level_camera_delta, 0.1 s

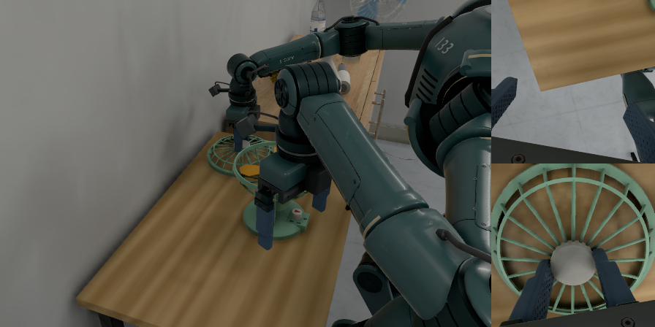R -4 587 978, 0 100 0, 34 0 94, 42. L 75 416 473, 0 100 0, 73 0 69, 110. Base. Camera 633, 1 56 83, 100 -1 0

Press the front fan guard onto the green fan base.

R500495500500500500490 L500500500 B500500500
